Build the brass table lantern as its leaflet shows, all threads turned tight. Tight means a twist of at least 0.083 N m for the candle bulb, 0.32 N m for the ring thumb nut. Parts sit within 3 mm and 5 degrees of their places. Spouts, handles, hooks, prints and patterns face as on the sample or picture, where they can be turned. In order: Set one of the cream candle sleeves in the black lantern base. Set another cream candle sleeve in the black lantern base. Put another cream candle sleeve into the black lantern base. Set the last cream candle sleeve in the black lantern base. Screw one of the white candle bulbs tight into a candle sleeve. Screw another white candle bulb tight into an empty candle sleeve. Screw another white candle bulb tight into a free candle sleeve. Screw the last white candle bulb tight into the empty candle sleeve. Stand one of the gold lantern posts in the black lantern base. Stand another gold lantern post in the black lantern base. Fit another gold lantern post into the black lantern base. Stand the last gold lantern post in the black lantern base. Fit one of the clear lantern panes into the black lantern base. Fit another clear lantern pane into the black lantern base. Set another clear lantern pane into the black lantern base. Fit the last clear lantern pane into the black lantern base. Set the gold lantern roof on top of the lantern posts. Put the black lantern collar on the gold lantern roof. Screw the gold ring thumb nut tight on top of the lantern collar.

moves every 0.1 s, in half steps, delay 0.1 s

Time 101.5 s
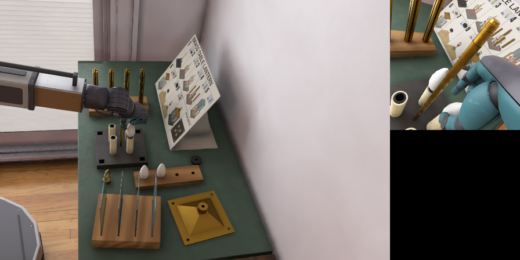C543 R479746512487599509560500580014t516524622i515571623m506537586r491532578l482532570e446694481

R515502482t499500500
R514500490t499498500
hold
hold
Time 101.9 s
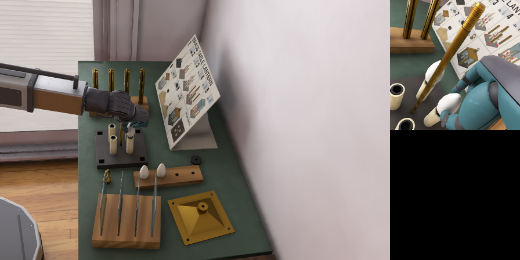C543 R480746509487599509560500580014t515525622i515571623m506537587r491532578l482532570e448694479

hold
R500502500t500503500i500498500
Rt500505500i500496500
Ri500496500
Rt499501500i500495499
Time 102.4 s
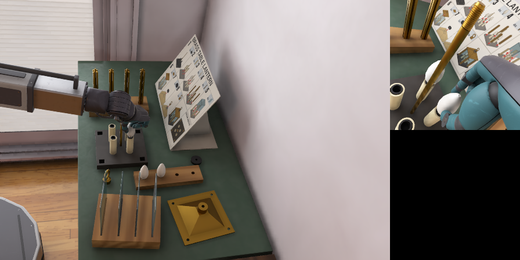C543 R480746509487599509560500580011t515527622i515569623m506537587r491532578l482532570e448694479

Rt500503499
R502500502t500509498i501491499m500499497r500499497l501500498
Rt501515495i502486497m500498496r500499496l502499496
Ri502486497m500498496r500499496
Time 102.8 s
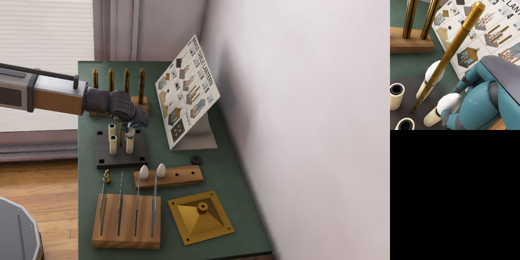C543 R480746509487599509560500580009t515527622i515566623m506536585r491531577l482532569e448694480

R500500500500506500500t502516495i502486497m500498496r500499496l502500496
R500500500500512500500i502486497m500498496r500499496l501500496
R500500500500518500500m500499496r500499496l501499496
R502500500500524500500m500499496r500499496l501499496
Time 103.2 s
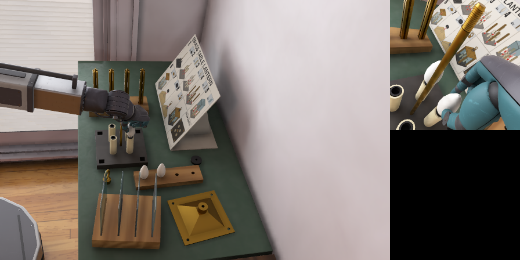C543 R480746509488599510565500576007t514528622i515566623m506534580r491530572l483531563e445694480

R500500500500526500500m500499496r500499496l501500496
R500500498500526500500m500499496r500499496
R500500498500526500500m500499496r500500496l500500498
R500500500500526500500t504515495m500499496r500500496
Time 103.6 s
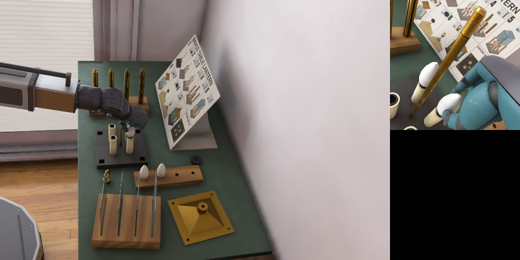C543 R480746509490599512579500561006t514528622i515566623m507533576r491529568l484531558e440694482

R500500500500526500500
R500500500500526500500t505515495m500500497r500500496
R502500500500526500500
R502500498498526500500
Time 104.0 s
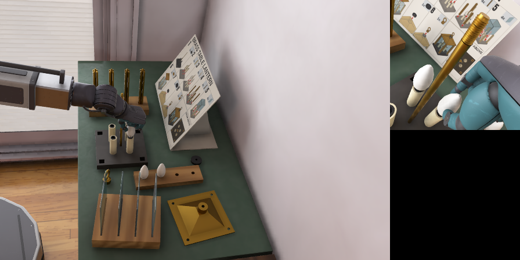C543 R480746509492599514590501544006t513528621i516566623m507532572r492529565l483531557e435694485

R500500500498526500500
R500500500500526500500
R500500500500526500500
R500500500500526500500t506515496m500500499
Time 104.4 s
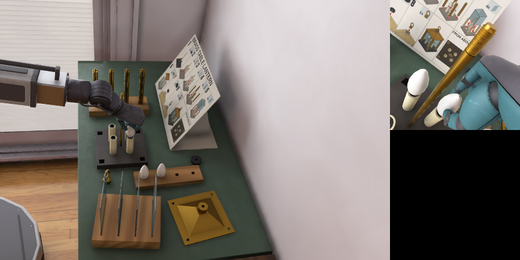C543 R480746509495599515597501526006t513529621i516566623m507532571r492529565l483531557e431694488

R500500500500526500500
R500500500500526500500
R500500500500526500500
R500502500498526500500t508514496
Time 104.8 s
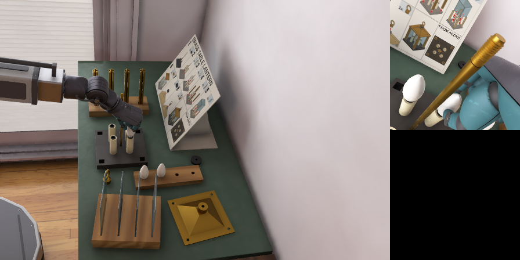C543 R480746509498599516600501506005t512529621i516566623m507532570r492529565l483531557e428694492

R502502500498520500500
R502502498500512500500
R500502498500510500500
R500502498500510500500
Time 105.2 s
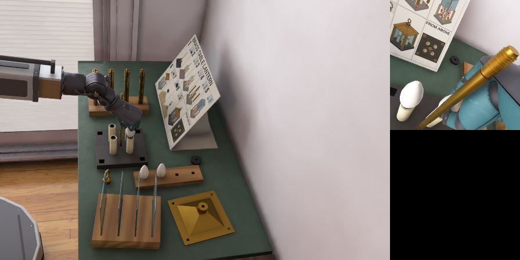C543 R480746509501599515600500493005t516529622i516566623m507532570r492529565l483531557e427694495

R500502498500508500500
R501502496500508502500
R501500496500510502500t500512496
R501500496500510500500
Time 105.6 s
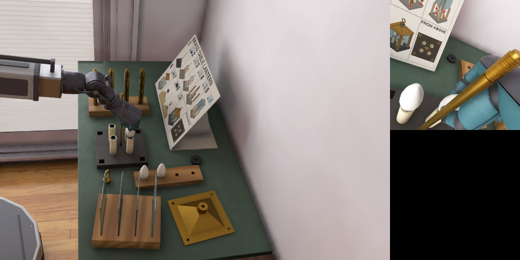C543 R480746509501599515599501487004t519530621i516566623m507532570r492529565l483531557e427694497

R501502494500508500500
R501502494498508500500
R501502496498510502500
R501502496500510502500
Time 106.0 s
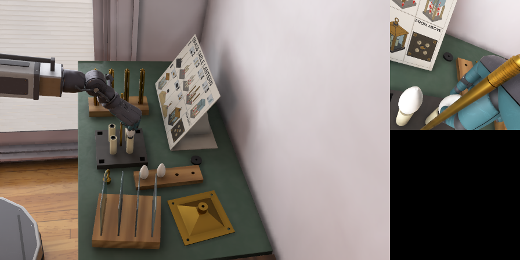C543 R480746509503599515598500480004t519530621i516566623m507532570r492529565l483531557e426694498

hold
hold
Rt499509497i501489498
R501504496t500503499i500496499r500500499l501500500
Rt500499500i500501500r500500499l499500500
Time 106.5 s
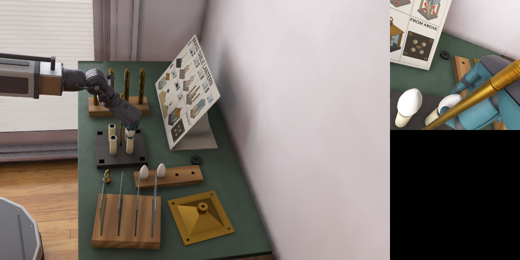C543 R480746509503599515597500477005t519529621i516566623m507532570r492529565l483531556e426694499

Rr499500500l500500501
R500502498500492500500i500501500r499500500l500500501
R500500498498480500500t499499500r501500500l501500500
R502500498498470500500t499498500i500502500r501500500
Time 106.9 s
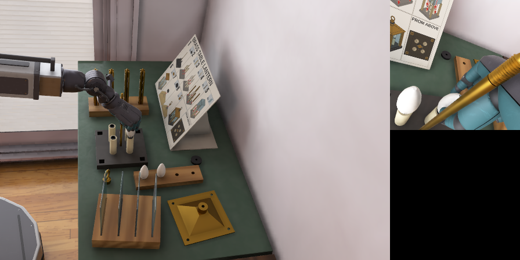C543 R480747509502599514599500484008t519528622i516569623m507532570r492528565l483531556e426694497

R504500499498462500500t499497500
R502500498498458500500t500498500
R502500500498456502500t499498500m500500503r499500503l500500502
R502500498500454502500t498498500m500499507l500500505
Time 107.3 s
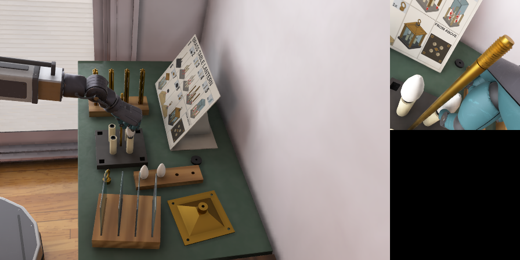C543 R480747509497599513599501515011t518525622i516570623m507532571r492528566l483531557e430694491

R504500499500454500500t497499500i499501500m500502510r499502506l499501510
R504500499500456500500t498499500m500502506r500502506l500501507
R502500498500456502500i499501500m500501504r500502505
R502502498502454502500t499499500m500503505r500501503l500500505
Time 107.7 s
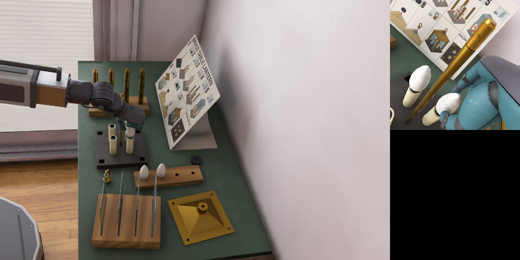C543 R480746508493599511588501548013t516524622i515571623m507533580r492530574l483531565e436694485

R502502498502454502500r500501503
R502502500502458502500m499502504
R502500500502462502500r500500502l500501502
R502500498502470502500m500500502l500501502
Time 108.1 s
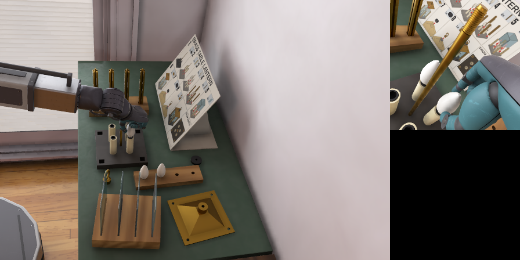C543 R480746508489599509568501574015t515523622i515571623m506536585r492531577l482531569e445694480

R502500498502480500500m500500502
R502500500502490500500l500501501
hold
hold
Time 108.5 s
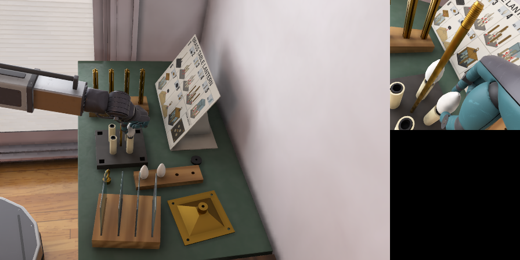C543 R480746508487599509560500580015t515523622i515571623m506536587r492531578l482532570e448694479

R502502500t500501500i500499500
Rt500504500i500496500
R502502502i500495500
R502500502t500504500i500497500
Rt500504500i500501500
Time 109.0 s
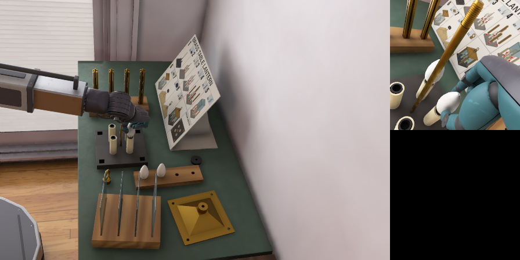C543 R480747509487599509560500580011t515527622i515569623m506536587r492531578l482532570e448695479

Rt500499500i501498500
Rt500506498i501490498m500500499r500500498l501500499
Rt501513496i502483497m500498496r500499496l501499496
R500500500500506500500t502517494i503480495r500499496l502499496
R500500498500512500500m500498496r500499496l502499496
R500500498500518500500t502517494i503480495m500498496r500499496l502500496
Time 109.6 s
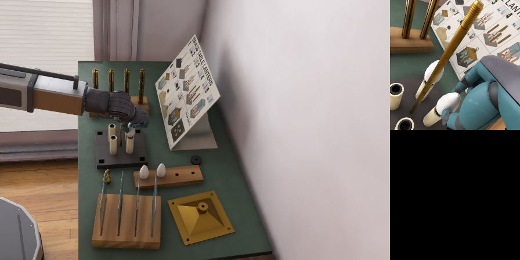C543 R480746509488599510563500578007t515528621i515566623m506534583r492530575l483531566e447695479

R500500500500524502500t502517495m501498496r500499496l501499496
R500500500500526502500m501499496r500499496l501499496
R500500498498526500500m500499496r500499496l500499496
R500500498498526500500t506517494i503481495m500499496r500499496
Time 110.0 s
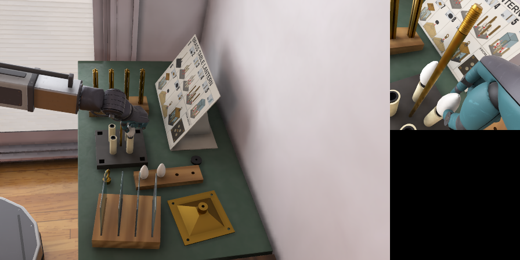C543 R480746509489599512576501565005t512529621i515566623m507532578r492529571l484530561e442694481

R500500498500526500500m500499496r500499496
R500500498500520500500m500499496r500500496l500501498
R500502500500512500500t508517494m500500497r500500496
R500502500500510500500
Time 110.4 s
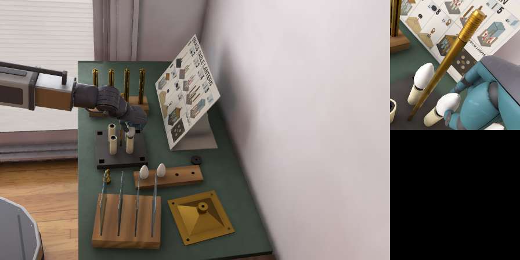C543 R480746509491599513585501552005t511529621i517565623m507531573r492528566l483530557e438694483

R500500500500510500500t509517494m500501498r500500497
R500500498500508500500
R500502498498508500500
R500502498498510500500t510517494i501482495m500500498
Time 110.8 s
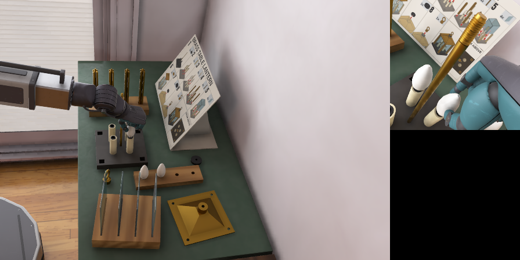C543 R480746509492599514588501547005t512529621i517566623m507532571r492528564l483531557e436694484

R502500500500500500500
hold
Rt511517495
hold
